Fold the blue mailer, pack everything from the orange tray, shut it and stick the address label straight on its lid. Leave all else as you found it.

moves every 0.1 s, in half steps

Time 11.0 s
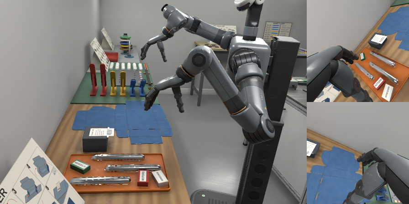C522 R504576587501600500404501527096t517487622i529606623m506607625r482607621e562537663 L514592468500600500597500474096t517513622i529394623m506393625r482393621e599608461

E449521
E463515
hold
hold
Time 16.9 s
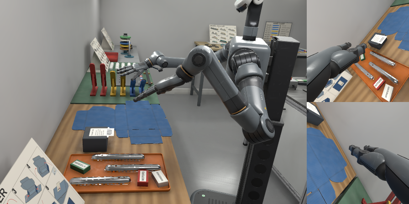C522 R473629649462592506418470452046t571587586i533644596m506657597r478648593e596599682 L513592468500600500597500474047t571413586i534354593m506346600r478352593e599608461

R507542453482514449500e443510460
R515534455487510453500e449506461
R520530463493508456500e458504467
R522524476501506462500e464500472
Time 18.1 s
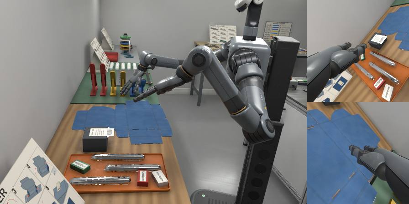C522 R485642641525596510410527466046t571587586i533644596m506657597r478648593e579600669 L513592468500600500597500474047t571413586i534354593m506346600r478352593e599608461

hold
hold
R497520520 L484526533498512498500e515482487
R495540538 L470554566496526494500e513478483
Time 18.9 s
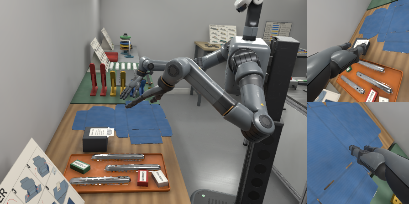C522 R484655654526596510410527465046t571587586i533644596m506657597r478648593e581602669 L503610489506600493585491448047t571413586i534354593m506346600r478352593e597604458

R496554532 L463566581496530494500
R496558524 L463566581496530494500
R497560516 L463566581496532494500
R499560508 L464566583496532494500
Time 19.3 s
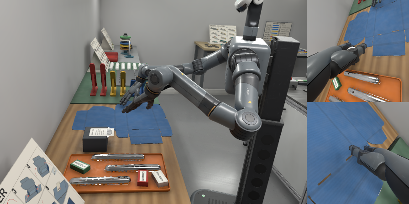C522 R483668659526596510410527465046t571587586i533644596m506657597r478648593e580603667 L496624506509599487570484431047t571413586i534354593m506346600r478352593e585602458

R500552500 L464566583496530494500
R500536500 L464566583496530496500
R502524500 L464566583496532496500
Ri500503496m500497505 L464568583496532494500
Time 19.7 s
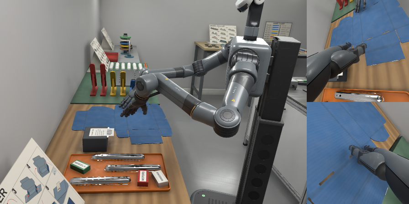C522 R483673659522597509409524465048t571587586i534644595m506660593r478648593e580605665 L489638523510597480552478418047t571413586i534354593m506346600r478352593e570603464

Ri500503496m500496506 L461572581494532494500
Rm500495507 L463578575494530494500
Ri500501499m500494507 L472588558498522496500
Ri500499501m500494508 L481596541500512498500
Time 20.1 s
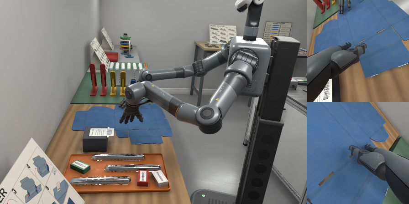C522 R482673659521597509409523465049t571587586i534647592m506659593r478648593e581606665 L482656536511596475536472411047t571413586i534354593m506346600r478352593e557607476

Rm500493509 L490594523500506500500
L497584508
Rm500492510 L498564502
Rm500492510 L498544502
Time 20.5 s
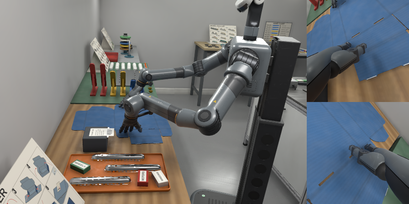C522 R483673658521597509409523465048t571587586i534646593m506658594r478648593e580606665 L481670537509597476534474410048t571413586i534354593m506344598r478352593e557611481

Rm500492511 L500532502m500499498
Rm500491511 L500526502
R502514502m500491511 L498520504
Rm500491511
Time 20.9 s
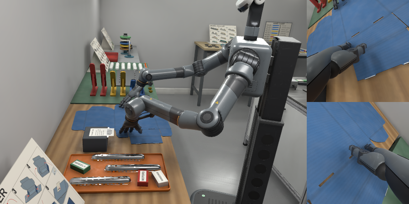C522 R482672658521597509409523466048t571587586i534646593m506658595r478648593e580605665 L481671537507598479535478409048t571413586i534354593m506343596r478352593e559612480

R506516504501500490500
R518516503 L500518504
R534516502501502490500m500490512 L502518502487502493500
R550514499501504490500m500489513 L506516498487506493500m500502501
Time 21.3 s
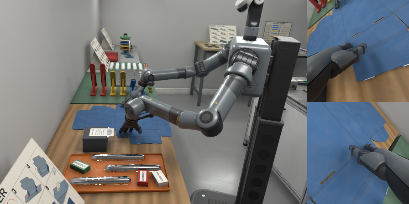C522 R485673658522597509408523467048t571587586i534646593m506659594r478648593e584607667 L481672538507598479534478409049t571413586i534354593m506342594r478352593e559612481

R564514498501504490500 L510516495489506493500m500503502
R574514497501504490500m500488514 L512514493489506493500m500504504
R582514494501504490500 L514514495490508495500m500504504
R586514492501506488500m500488514 L514514497490510495500m500504504
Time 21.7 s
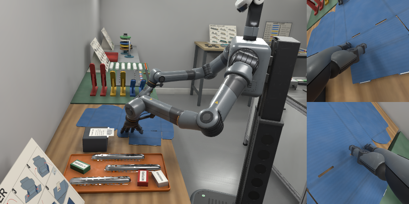C522 R502673658521597508407522472048t571587586i534646593m506657596r478648593e599611673 L482672537505597478530478407049t571413586i534354593m506341593r478352593e559612480

R590516490501506488500 L516514497489510493500m500504503
R590516490501506488500 L518514497489510493500
R587516488501506488500m500488514 L516514499492508495500
R581516488501504488500e557494516 L514512503492508495500m500505507
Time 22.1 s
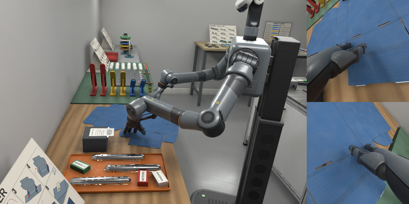C522 R519673655521598507405522477048t571587586i534646593m506657596r478648593e615613677 L485672537505597477526477406050t571413586i534354592m506340590r478352592e560612479

R574516491501504488500 L512512503492508495500m500506508r500501501
R564516494499504486500m500488514 L512512503492508495500m500506510
R550516495 L512512503m500507510
R532516496 Lm500507511
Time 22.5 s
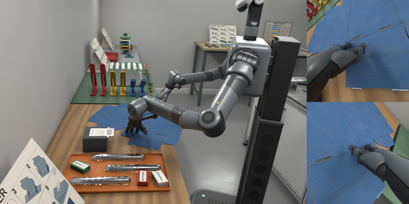C522 R529673653521598505405522479048t571587586i534646593m506658596r478648593e627612679 L486672538504597477523477405050t571413586i534354592m506340591r478352592e561611478

R516516499501500488500m500487515 Lm500508512r500501501
Rm500486515 Lm500509513r500501501
Lm500510513
L506514498m500511514
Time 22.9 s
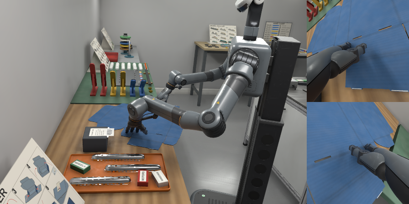C522 R529673653521598506405522479048t571587586i534646593m506657596r478648593e628612679 L486672538504597478523478405049t571413586i534354592m506341593r478353593e561611478

R512514497m500486515 L510514493m500511514r500499500
R516514493 L515514489m500512514
R520516493m500486515 L519514487m500512515
R518516493 L519514487m500513516
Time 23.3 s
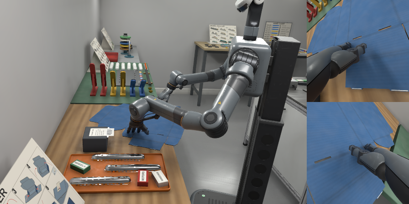C522 R531672652521598505405522479047t571587586i534646593m506656597r478648593e629612679 L489672537504597478522478405049t571413586i534354592m506341593r478352593e562611477

R514516495 L513516489m500513516
Lm500514517
Lm500515517
Lm500515517
R508512499 L505512492m500515517
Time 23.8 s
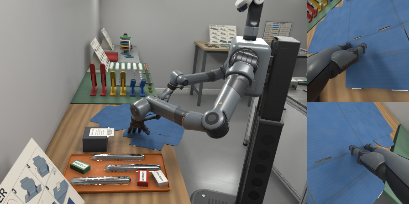C522 R532672652521598505405522480047t571587586i534646593m506656597r478648593e630612679 L489672537504598478522478405049t571413586i534354592m506342595r478352593e564611476

R508492499m500486515 L505492492m500516517
R508470499m500487515 L503470492m500516517e490494499
R504446502 L500446494m500514514
R500430500m500496504 L500430498m500506506
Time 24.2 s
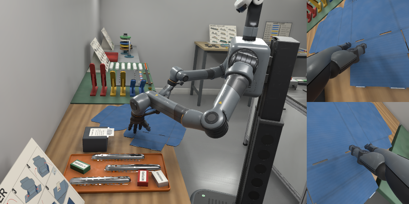C522 R533664651525597506406526479041t571587586i534646593m506644611r478648593e629610681 L490663535506597475521474406041t571413586i534354592m506357611r478352593e563610474

R500420500m500508491 L500422498m500492493
R502426500m500512487 L502428498m500488488
R502454500m500510488 L500454500m500489488
hold
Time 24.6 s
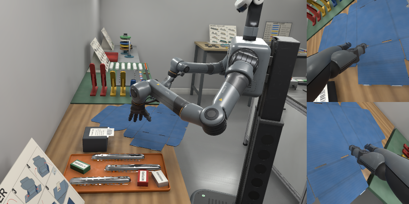C522 R533652651526596506406527479046t571587586i534646593m506655600r478648593e627606684 L490651535506596474521473406047t571413586i534354592m506345599r478352593e560606472

hold
hold
R500500500
Lt504509506i499505506m500502502
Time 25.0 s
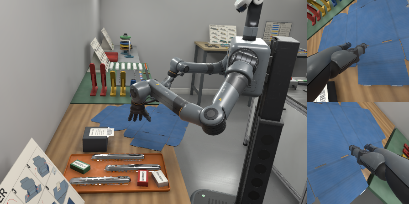C522 R533652652527596506406527479046t571587586i534646593m506653601r478648593e627606684 L490651536506596474521473406048t571413586i534354592m506344597r478352593e560606473

Lt503538524i498517518m500511512r501506507
Lt481570536i497525523m500529521r502519518
Lt449583529i496532522m500542522r503525521
Lt449561513m500533513r503526517
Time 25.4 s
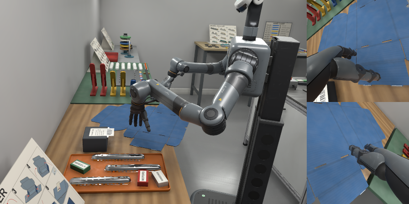C522 R533652652527596506406527479046t571587586i534646593m506653601r478648593e627606684 L490651536506596474521473406091t542491626i530385619m506381622r480374613e560606473

Lt468532500i498514507m500520505r502522511
Lt488514496r501514506
Lt492506498r501508503
hold
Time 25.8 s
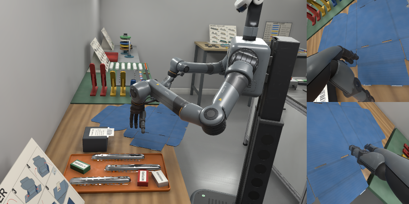C522 R533652652527596506406527479046t571587586i534646593m506653601r478648593e627606684 L490651536506596474521473406096t521512622i529394623m506393624r482392621e560606473

hold
Rt501498501i500499501
Rt505480513i499492511m500500499r500498502
Rt496448531i498480521m500487512r501490511
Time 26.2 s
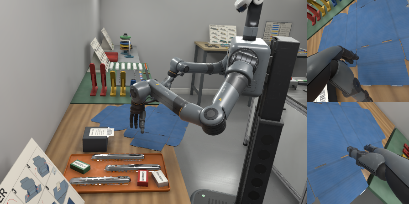C522 R533652652527596506406527479053t575576594i533641599m506652604r478646595e627606684 L490651536506596474521473406096t517513622i529394623m506393624r482393621e560606473

Rt465420536i496470525m500466521r503476521
Rt444424523i497471520m500461518r503470522
Rt452451506i498480511m500473508
Rt475475496r502483507
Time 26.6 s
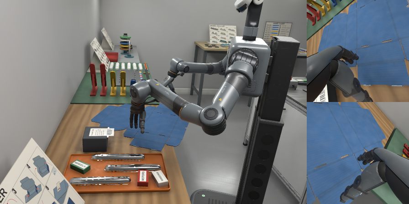C522 R533652652527596506406527479096t527497625i529610622m506612625r481617617e627606684 L490651536506596474521473406096t517513622i529394623m506393624r482393621e560606473

Rt490490497m500495500r501490504
hold
R492498503498494504500t498509501i499495502m500492500r501493501 L494498506506502502500t500496501i500504501m500505500r500505500
R478494505491484513500t499511502i499490502m500488500r501489500 L483492521520504505500t500490501i499510501m500511500r501511500
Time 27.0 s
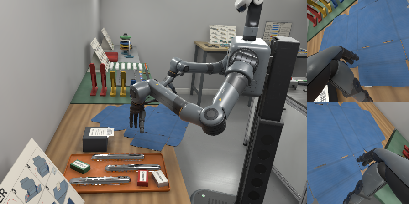C522 R532652652525597506406526477096t517490623i529605624m506606625r482606621e627606685 L489651536506597475521475405096t517512622i529395624m506394624r482395621e560606473

R466492508485476521500t500512501i499489501m500488500r501489500 L474490534532506506500t500489501i499511501m500512500r501511500
R463492511486474523500t500512500i499489500m500488500r501489500 L473490538538508505500t500487500i499512500m500512500r501511500
R461492513486474523500t500511500i499491499m500488500r501489500 L471490538538508505500t500487500i499511500m500512500r501511500
R461492513486474523500t500511500i499490500m500488500r501489500 L471490538538506505500t500487500i499511500m500512500r501511500
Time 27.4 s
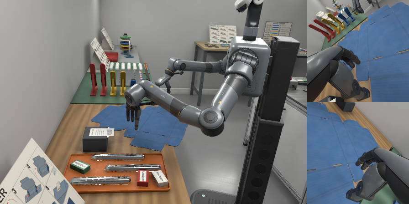C522 R523650654507600497410505456064t517507624i527589625m506588625r484589621e627605685 L483649546500600504515504401064t517494623i527413625m506412624r484412621e560610476

R461492511484474525500t500504500i499490500m500494500r501490500 L471490538538506505500t500493500i500504500m500505500r501510500
R463492511484474523500t500503500i500495500m500495500r500495500 L473492538538506505500t500495500i500504500m500505500r500505500
R463492511486474523500t500503500i500496500m500496500r500496500 L473492538538506505500i500502500m500501500r500503500
R461492511486474523500t500507500i500497500m500497500 L471492538536508506500t500488499i499507499m500504499
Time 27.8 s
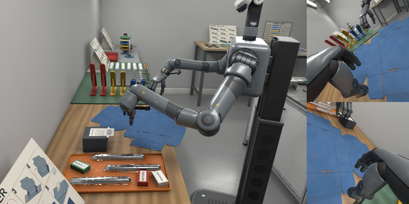C522 R514648656492599486422485440051t517513624i527581625m506581625r484581621e624605685 L476647555498595533510533406052t517487623i527418625m506418624r484419621e559614483

R461492511484474523500t500499500i500499500 L476494532530506504500t499499500i500502500m500502500
R461494513484474523500t500503500i500497500m500498500 L487498517516502503500t500492500i500505500m500504500
R463494513486474523500t500499500i500501500m500499500 Lt500505500i500499500m500500501
R463492513486474523500m500500499 Lt500504500i500499500
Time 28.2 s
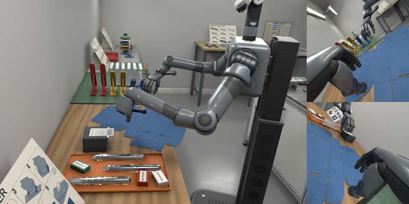C522 R506647658481594473437467430047t517515624i526579625m506579625r484580621e616608682 L474646559497591542507543410043t517481623i526422625m506421624r484419621e557616487

R468494508489478519500i500501500m500501500 Lm500499500
R484498503495488510500
R496500500
L502498500
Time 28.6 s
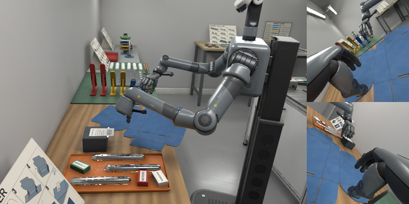C522 R501646658476591465448458426049t517514624i527580625m506580625r484580621e610609680 L474646559497591542507542410049t517486623i527420625m506420625r484419621e557616487

hold
hold
R506538502500502500500 L498538494500502500500
R512572501 L495572490
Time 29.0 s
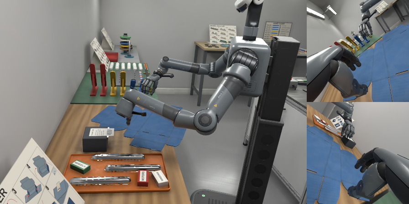C522 R503652658475591466447458426049t517514624i527580625m506580625r484580621e610610679 L474651558497591542506542410049t517486623i527420625m506420625r484419621e557616488

R514582499 L497582490
R512572497500502500500 L495570492
R512558499 L498556494500502500500
R510542499 L500540494
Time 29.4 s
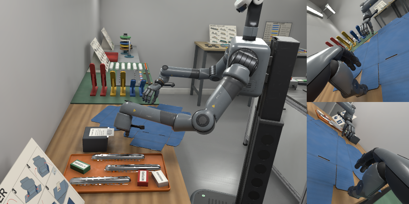C522 R505665658475591466446458427049t517514624i527580625m506580625r484580621e611614675 L473665556498590543506543410049t517486623i527420625m506420625r484419621e557618492

R506528500 L500528496
R504520500 L500520498
Rt500499500 L500518498
Rt500497500 Lt499504501
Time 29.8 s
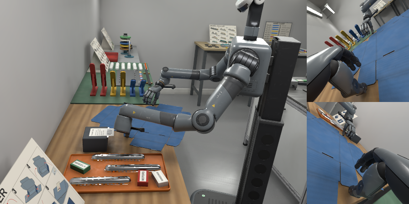C522 R506668658475591466447458427047t516516623i527580625m506580625r484580621e611615674 L473667555497591542505542410045t517482623i527420625m506420625r484419621e556618493

Rt501496500 Lt500506501
R498510498 Lt499507501
Rt501495500 L500514504t499508501
R495508490 L503512508t499509501
R495506482t501494501 L507510512t499510501
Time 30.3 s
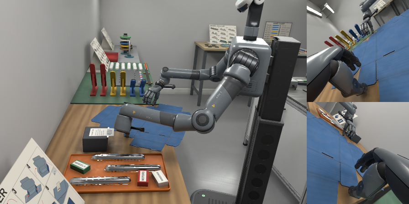C522 R506668658475591467446458427049t516515623i527580625m506580625r484580621e611615674 L473667555497591542505542409047t517483623i527420625m506420625r484419621e556618493

R494506476t502495501 L509510513t499509501
R497504478 L509508513t500508501
R499506484 L511508515
Rt502499500 L511508513t503503500
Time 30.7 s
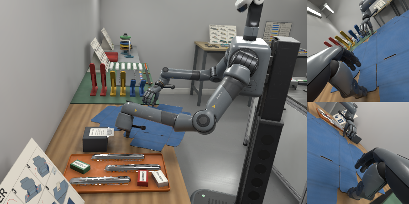C522 R505667654475591467446458427053t516510624i527580625m506580625r484580621e611616674 L474666558497591541505541409054t513491624i527420625m506420625r484419621e557619493

R500508496t502500500 L509510509t505501500
Rt503501500 L504510506t506499500
Rt503502500 Lt507497501
Lt507496501
Rt503503501 Lt508495501
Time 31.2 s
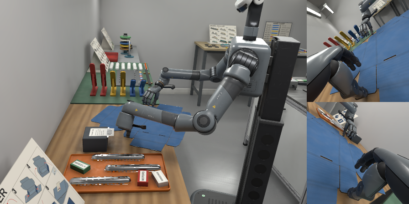C522 R505667654475591467446458427053t516511623i527580625m506580625r484580621e611616674 L475666559496591541505541409056t513492624i527420625m506420625r484419621e558619493

R500502498 L504504504t508494500
R500496496t503504501 L504500506t508493500
R500492496500502500500t503504500 L504494506502500498500t507491500
R500490494502502500500t503506500 L505490508500500500500t505490500
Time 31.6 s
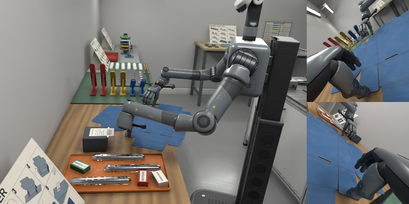C522 R505666654475591468446459427055t517508624i527580625m506580625r484580621e612616674 L475665559497591541505541409055t520492624i527420625m506420625r484419621e558619492

R499486492502500500500t502508499 L503486508498500500500t503489500
R499484490502500498500t502510499 L503484508496498500500t502488500
R497482488506500498500t502512499 L505482510494498502500t501488499
R495482488510500497500t503513499 L505484514492500503500t500487499
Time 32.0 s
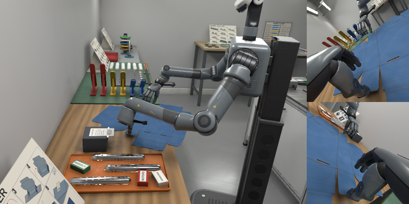C522 R505664653476593471445463425056t516508624i527580625m506580625r484580621e613615675 L475662559496593537505537407054t519491624i527420625m506420625r484419621e558618491

R495488488t503514499 L505490512494500502500t501487499
Rt503514499 Lt501486499
Rt503515499
Rt503516499 Lt502485499
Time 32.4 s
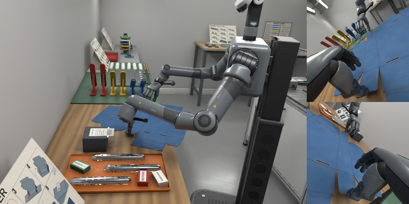C522 R505662653477594475445466424054t516509623i527580625m506580625r484580621e613614676 L475661560494594533504534406053t517490624i527420625m506420625r484419621e558618490

hold
Rt504517499 Lt503485498
R497498490500500500500t504517499 L503498510500500498500t503484498
R497490484508500497500t504518499 L505490516492500501500
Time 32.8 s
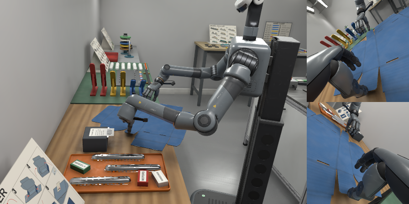C522 R505662653477594476445467423053t516510623i527580625m506580625r484580621e613614676 L475661559495594533504533406052t516488623i527420625m506420625r484419621e558618490

R494482476516500495500e495484514 L508484524484500505500
R492480470520500495500t504518498 L508480530480500507500t504484498
R490480467522500495500t505518498 L510480533478500507500
R489482463524500492500t505518498 L511482537476500508500
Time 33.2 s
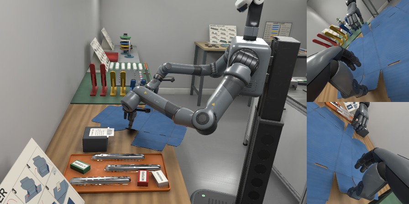C522 R504657649482598494444485419051t516512624i527580625m506580625r484580621e611610679 L477656563489598515503515401051t516488623i527420625m506420625r484419621e556616489

R487484461524500492500t505518498 L511484539476500506500t504484498
R487488459520500493500t505518498 L511488539480500505500
R492490470512500495500t505518498 L508490530488500503500t505484499
R503490510490500503500 L497490490510500497500
